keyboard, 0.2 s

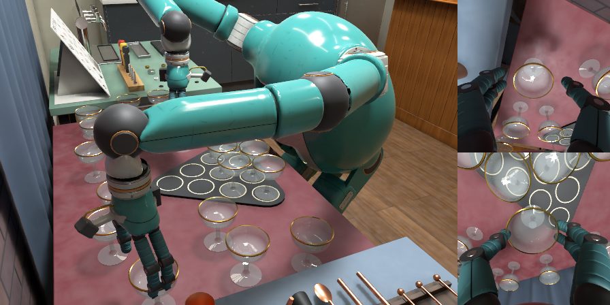R -125 410 916, -1 100 0, 3 0 -100, 72, tips 0 -47 146, 12 42 147, -12 42 147. L -134 449 432, 0 100 0, -64 0 77, 91, tips 0 55 145, 12 -54 146, -12 -53 147. Base. Camera 1290, 1 49 87, 100 -1 0

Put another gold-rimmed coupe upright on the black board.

R> d16 f15 s19 q5 x15
